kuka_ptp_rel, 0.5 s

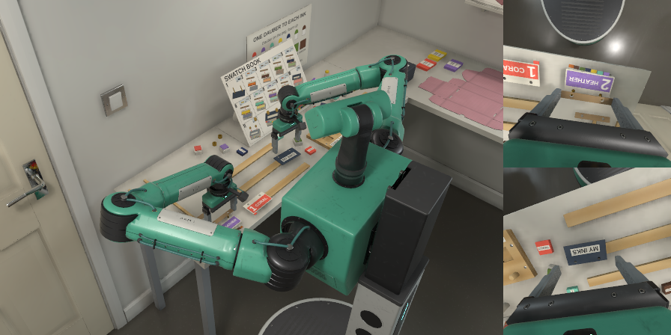R joints 109 71 -118 120 -90 78 -120, 473 -367 870, -1 0 -100, 21 98 0, 106. L joints 101 27 -109 121 -89 72 -94, 439 60 863, 0 0 -100, 11 99 0, 99. Torso joints 557. Base. Camera -286 839 2055, 45 -58 -68, -79 -61 0

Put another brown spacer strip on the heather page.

R: PTP_REL {A1 0.06, A2 0.01, A3 0.03, A4 0.02, A5 0.05, A6 0.07, A7 0.01}
L: PTP_REL {A1 -0.87, A2 -0.58, A3 -1.89, A4 -0.48, A5 -1.73, A6 -1.69, A7 0.34}
L: GRIP(96.6)
